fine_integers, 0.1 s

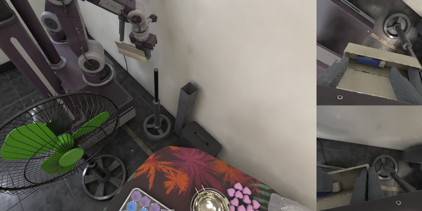R 301 -265 225, 22 9 -97, 37 -93 0, 2. L 272 -161 262, -31 -12 -94, 37 -93 0, 82. Camera -121 -847 869, 35 42 -84, 76 -65 0
30112,-26474,22480,-30183,-5801,-3619,180,27169,-16106,26189,29808,5682,-5193,8180

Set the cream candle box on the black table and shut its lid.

30108,-26461,22499,-30175,-5796,-3610,35,27116,-13483,28731,29820,5679,-5223,8180
